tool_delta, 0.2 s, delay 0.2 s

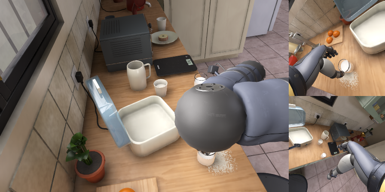R 308 158 622, 0 100 0, -79 0 62, 96, tips 15 -12 123, 21 106 124, 4 106 125, -13 107 122, -28 104 102. L 139 527 381, 0 100 0, 84 0 54, 66, tips 15 -9 125, 21 -89 126, 4 -91 125, -12 -92 122, -28 -94 107. Camera 1548, -7 66 75, 99 11 0

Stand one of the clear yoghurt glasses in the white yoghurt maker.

R500500500 L501500561500500500509t500507499i500497499m500499500r500500500l500499500
